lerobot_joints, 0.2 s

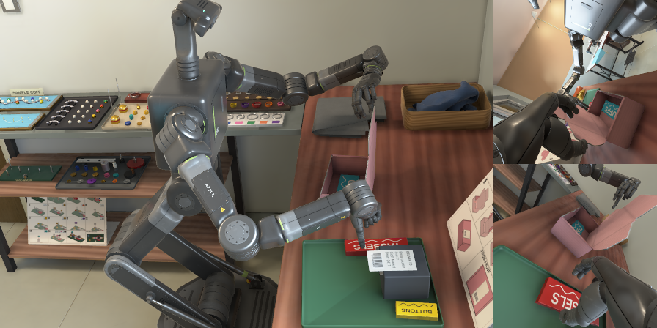R joints 50 45 -38 84 90 -81 -67, 507 -248 54, 10 1 -99, 5 100 1, 68, tips 15 5 124, 23 87 125, 6 88 125, -10 40 66, -21 39 59. L joints 58 30 -20 66 111 -104 -97, 524 185 193, 18 -60 -78, 51 73 -45, 50, tips 15 -14 124, 24 -80 126, 7 -80 125, -10 -40 66, -21 -39 60. Torso joints 271. Base. Camera 488 -1522 1083, -18 83 -52, 98 15 -10
{"right_j1.pos": 49.7, "right_j2.pos": 45.1, "right_j3.pos": -38.1, "right_j4.pos": 83.8, "right_j5.pos": 90.3, "right_j6.pos": -81.4, "right_j7.pos": -66.8, "right_grip.pos": 70, "right_thumb_x.pos": 14.9, "right_thumb_y.pos": 5.0, "right_thumb_z.pos": 124.4, "right_index_x.pos": 23.2, "right_index_y.pos": 87.5, "right_index_z.pos": 125.1, "right_middle_x.pos": 6.5, "right_middle_y.pos": 87.8, "right_middle_z.pos": 125.2, "right_ring_x.pos": -9.7, "right_ring_y.pos": 40.4, "right_ring_z.pos": 66.0, "right_little_x.pos": -21.4, "right_little_y.pos": 38.7, "right_little_z.pos": 59.5, "left_j1.pos": 57.9, "left_j2.pos": 30.4, "left_j3.pos": -20.1, "left_j4.pos": 66.0, "left_j5.pos": 110.6, "left_j6.pos": -103.6, "left_j7.pos": -97.5, "left_grip.pos": 52, "left_thumb_x.pos": 15.0, "left_thumb_y.pos": -14.3, "left_thumb_z.pos": 124.3, "left_index_x.pos": 23.7, "left_index_y.pos": -79.8, "left_index_z.pos": 125.7, "left_middle_x.pos": 6.6, "left_middle_y.pos": -79.6, "left_middle_z.pos": 125.4, "left_ring_x.pos": -9.7, "left_ring_y.pos": -40.4, "left_ring_z.pos": 66.1, "left_little_x.pos": -21.4, "left_little_y.pos": -38.7, "left_little_z.pos": 59.9, "t1.pos": 271.1, "forward.pos": 0.0, "left.pos": 0.0, "turn_left.pos": 0.0}

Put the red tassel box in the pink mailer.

{"right_j1.pos": 53.2, "right_j2.pos": 41.8, "right_j3.pos": -39.3, "right_j4.pos": 74.4, "right_j5.pos": 91.0, "right_j6.pos": -85.0, "right_j7.pos": -79.6, "right_grip.pos": 70, "right_thumb_x.pos": 14.9, "right_thumb_y.pos": 5.2, "right_thumb_z.pos": 124.4, "right_index_x.pos": 23.1, "right_index_y.pos": 87.4, "right_index_z.pos": 125.1, "right_middle_x.pos": 6.5, "right_middle_y.pos": 87.1, "right_middle_z.pos": 125.3, "right_ring_x.pos": -9.8, "right_ring_y.pos": 39.9, "right_ring_z.pos": 65.5, "right_little_x.pos": -21.2, "right_little_y.pos": 38.7, "right_little_z.pos": 59.5, "left_j1.pos": 57.8, "left_j2.pos": 30.4, "left_j3.pos": -20.0, "left_j4.pos": 66.2, "left_j5.pos": 110.6, "left_j6.pos": -103.6, "left_j7.pos": -97.4, "left_grip.pos": 53, "left_thumb_x.pos": 15.3, "left_thumb_y.pos": -14.9, "left_thumb_z.pos": 124.5, "left_index_x.pos": 23.9, "left_index_y.pos": -79.9, "left_index_z.pos": 125.7, "left_middle_x.pos": 6.6, "left_middle_y.pos": -79.7, "left_middle_z.pos": 125.4, "left_ring_x.pos": -9.7, "left_ring_y.pos": -40.3, "left_ring_z.pos": 66.0, "left_little_x.pos": -21.2, "left_little_y.pos": -38.7, "left_little_z.pos": 60.0, "t1.pos": 271.1, "forward.pos": -0.1, "left.pos": -0.1, "turn_left.pos": 0.0}
